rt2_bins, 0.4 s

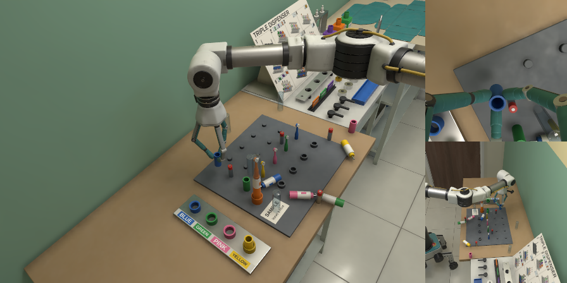R 676 -363 941, 0 0 -100, -98 -18 0, 16, tips 0 -12 198, 13 8 198, -13 8 198. Base. Camera 452 269 1610, 25 -70 -67, -96 -24 -11

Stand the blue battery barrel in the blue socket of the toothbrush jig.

0 147 204 131 128 128 128 254 128 128 128 128 128 128 128 128 128 128 128 128
